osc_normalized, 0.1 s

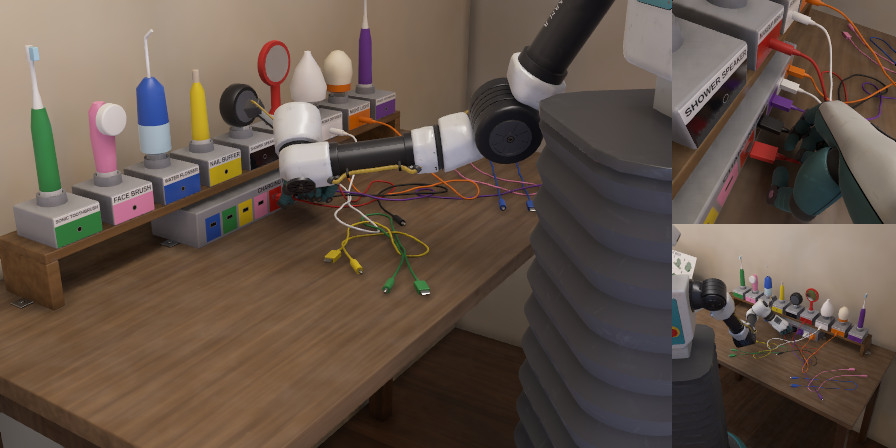R 427 -523 24, 31 -26 -91, -65 -76 0, 11, tips 17 29 107, 17 65 108, 7 44 74, -10 41 66, -21 39 59. Base. Camera 469 827 533, -8 -92 -38, -100 9 -1

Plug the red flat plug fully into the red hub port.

[-0.002, -0.003, -0.002, 0.000, 0.000, 0.000, 0.94, 0.000, 0.000, 0.000, 0.000, 0.000, 0.000, 0.000, 0.000, 0.000, 0.000, 0.000, 0.000, 0.000, 0.000, 0.000, 0.000, 0.000, 0.000]
